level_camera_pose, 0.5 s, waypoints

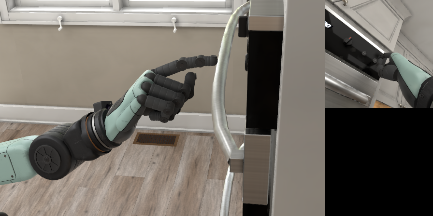R 40 349 640, 97 14 -18, 14 -99 -2, 0, tips 33 78 94, 29 110 122, 6 40 64, -10 37 59, -22 38 55. Camera 1843, -2 48 88, 100 5 0
R510587410597514482514401498000t500500500i500500500m500500500r500500500l500500500

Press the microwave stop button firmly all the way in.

R520587408597514481514401498000m500500501l500499500
